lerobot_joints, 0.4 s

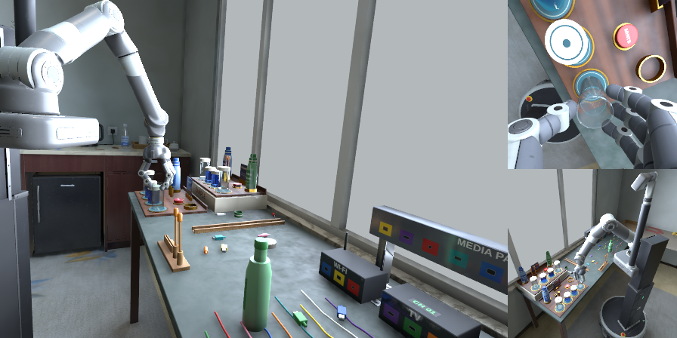R joints -85 47 -19 110 18 29 40, 251 469 128, 5 0 -100, 100 3 5, 47, tips 0 -34 176, 30 28 177, 0 37 179, -30 26 177. Torso joints 878. Base. Camera 628 -779 421, 3 99 -15, 100 -2 8
{"j1.pos": -85.1, "j2.pos": 47.4, "j3.pos": -18.6, "j4.pos": 110.2, "j5.pos": 18.1, "j6.pos": 29.2, "j7.pos": 40.0, "grip.pos": 31, "thumb_x.pos": 0.0, "thumb_y.pos": -33.5, "thumb_z.pos": 175.6, "index_x.pos": 30.3, "index_y.pos": 27.7, "index_z.pos": 176.6, "middle_x.pos": 0.0, "middle_y.pos": 36.7, "middle_z.pos": 178.7, "ring_x.pos": -30.3, "ring_y.pos": 26.5, "ring_z.pos": 177.0, "t1.pos": 878.2, "forward.pos": 0.0, "left.pos": 0.0, "turn_left.pos": 0.0}

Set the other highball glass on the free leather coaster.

{"j1.pos": -85.1, "j2.pos": 47.4, "j3.pos": -18.6, "j4.pos": 110.2, "j5.pos": 18.1, "j6.pos": 29.2, "j7.pos": 40.0, "grip.pos": 37, "thumb_x.pos": 0.0, "thumb_y.pos": -38.9, "thumb_z.pos": 175.9, "index_x.pos": 30.3, "index_y.pos": 33.4, "index_z.pos": 176.7, "middle_x.pos": 0.0, "middle_y.pos": 42.6, "middle_z.pos": 179.0, "ring_x.pos": -30.3, "ring_y.pos": 32.3, "ring_z.pos": 177.0, "t1.pos": 878.3, "forward.pos": -0.1, "left.pos": 0.0, "turn_left.pos": 0.0}
